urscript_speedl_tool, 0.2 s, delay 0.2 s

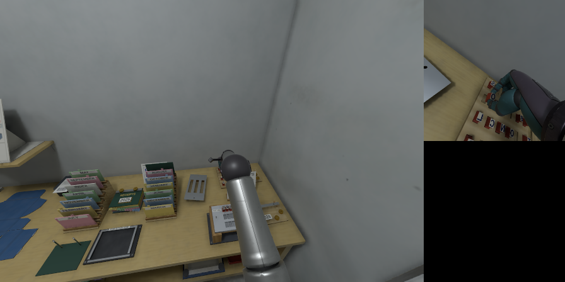R 65 723 750, 0 100 0, -15 0 99, 5, tips 15 32 124, 16 60 125, 7 44 66, -10 40 59, -21 40 53. Base. Camera 786, 0 54 84, 100 0 0

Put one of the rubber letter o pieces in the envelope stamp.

speedl(in_tool([-0.009, -0.142, -0.187, 0.00, 0.00, 0.00]), a=5)
rq_move(255)
set_thumb([0.000, 0.000, 0.000])
set_index([0.000, 0.000, 0.000])
set_middle([0.000, 0.003, -0.005])
set_ring([-0.005, 0.004, -0.003])
set_little([0.000, 0.000, 0.000])
set_base([0.000, 0.000, 0.00])
